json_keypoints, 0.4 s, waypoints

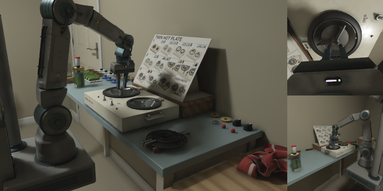R 427 171 103, -1 17 -99, -100 -3 1, 26. Base. Camera -83 -899 412, 49 82 -29, 86 -51 0
{"arm": {"points": [428.5, 150.4, 221.2, 449.7, 171.6, 102.8, 404.2, 170.2, 103.2]}, "base": [0.0, 0.0, 0.000]}

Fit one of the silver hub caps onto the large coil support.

{"arm": {"points": [428.4, 150.7, 213.6, 437.6, 171.5, 95.3, 416.3, 170.9, 95.4]}}
